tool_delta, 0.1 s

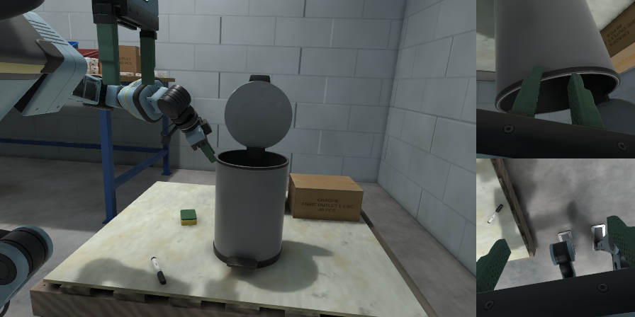R -159 0 470, 0 100 0, -11 0 -99, 110. L -74 226 921, 47 79 39, -23 -32 92, 30. Camera 737, 1 25 97, 100 -4 0

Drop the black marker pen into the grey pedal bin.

R500500500 L533480512509506515506
